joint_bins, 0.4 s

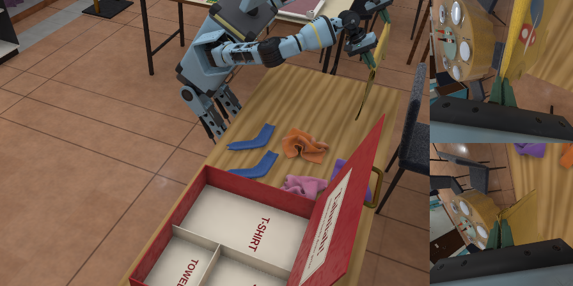R joints 143 23 -86 56 81 -81 -56, 729 -209 1200, 61 2 -79, -79 1 -61, 4. L joints 155 23 -112 59 -79 70 -57, 724 224 1198, 61 0 -79, -79 0 -61, 4. Torso joints 377. Base. Camera 783 -1744 2056, -32 67 -67, 90 44 0

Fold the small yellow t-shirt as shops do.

128 127 128 126 128 128 127 9 128 127 128 126 128 128 127 0 128 128 128 128
